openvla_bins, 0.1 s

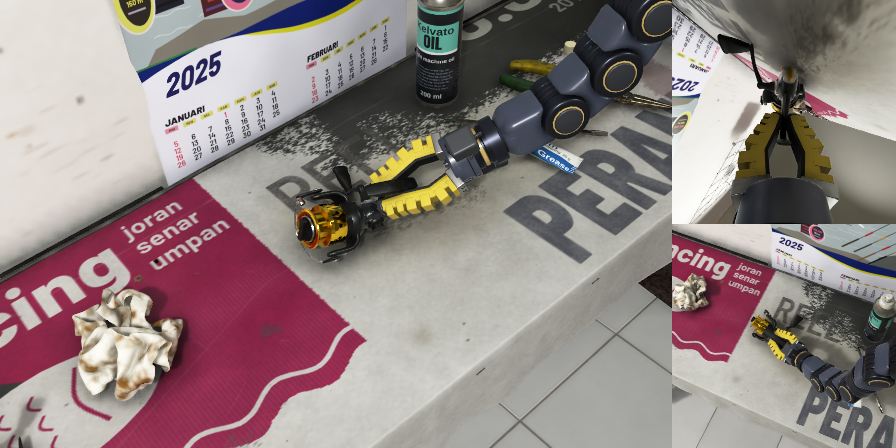R 54 -31 723, -87 45 20, 39 88 -28, 3. Camera 564, -6 -69 -72

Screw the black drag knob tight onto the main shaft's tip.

127 126 125 123 132 124 0
